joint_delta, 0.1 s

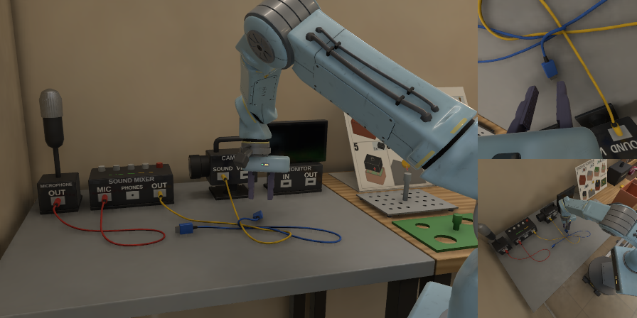R joints -4 53 -45 89 23 76 -13, 579 -194 58, -6 13 -99, 89 46 0, 31. Torso joints 453. Camera 62 598 372, 56 -79 -24, -82 -58 0

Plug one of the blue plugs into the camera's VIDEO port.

R488498494514514472503500
